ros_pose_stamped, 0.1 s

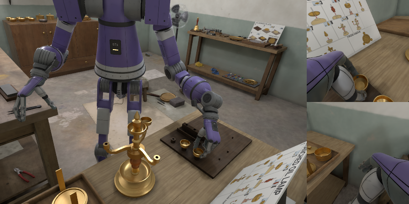R 358 -242 926, 26 33 -91, 79 -62 0, 96, tips 15 -12 123, 21 106 124, 4 106 125, -13 107 122. L 379 396 801, 14 -37 -92, -94 -35 0, 21, tips 15 -21 124, 15 -72 126, 6 -43 68, -10 -40 60. Base. Camera 1003 184 1365, -87 1 -49, -2 100 7
right_pose: {position: {x: 0.3581, y: -0.2420, z: 0.9263}, orientation: {x: -0.878, y: -0.427, z: -0.196, w: 0.095}}
right_gripper: {position: 0.0960}
right_thumb: {thumb_x: 0.0150, thumb_y: -0.0120, thumb_z: 0.1231}
right_index: {index_x: 0.0211, index_y: 0.1056, index_z: 0.1242}
right_middle: {middle_x: 0.0040, middle_y: 0.1063, middle_z: 0.1253}
right_ring: {ring_x: -0.0125, ring_y: 0.1067, ring_z: 0.1216}
left_pose: {position: {x: 0.3793, y: 0.3964, z: 0.8012}, orientation: {x: 0.805, y: -0.557, z: 0.169, w: 0.115}}
left_gripper: {position: 0.0215}
left_thumb: {thumb_x: 0.0150, thumb_y: -0.0212, thumb_z: 0.1243}
left_index: {index_x: 0.0149, index_y: -0.0720, index_z: 0.1255}
left_middle: {middle_x: 0.0062, middle_y: -0.0434, middle_z: 0.0678}
left_ring: {ring_x: -0.0097, ring_y: -0.0405, ring_z: 0.0601}
base: {forward: 0.0000, left: 0.0000, turn_left: 0.000}

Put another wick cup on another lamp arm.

right_pose: {position: {x: 0.3580, y: -0.2419, z: 0.9266}, orientation: {x: -0.878, y: -0.426, z: -0.196, w: 0.096}}
right_thumb: {thumb_x: 0.0149, thumb_y: -0.0120, thumb_z: 0.1231}
left_pose: {position: {x: 0.3793, y: 0.3964, z: 0.8022}, orientation: {x: 0.805, y: -0.557, z: 0.169, w: 0.115}}
left_gripper: {position: 0.0065}
left_thumb: {thumb_x: 0.0160, thumb_y: -0.0325, thumb_z: 0.1223}
left_index: {index_x: 0.0163, index_y: -0.0600, index_z: 0.1233}
left_middle: {middle_x: 0.0062, middle_y: -0.0434, middle_z: 0.0648}
left_ring: {ring_x: -0.0097, ring_y: -0.0415, ring_z: 0.0571}
base: {forward: 0.0001, left: 0.0000, turn_left: 0.000}
